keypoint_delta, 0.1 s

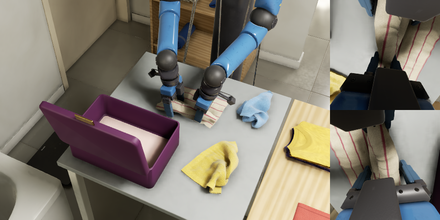R 36 1207 1126, 15 99 -8, -45 0 -89, 86. L 132 1207 1077, -16 98 7, 45 1 89, 34. Base. Camera 1225, 0 74 67, 100 0 0

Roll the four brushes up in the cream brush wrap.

R500500499498501495502500503 L500500500498500496502500504 B500500500
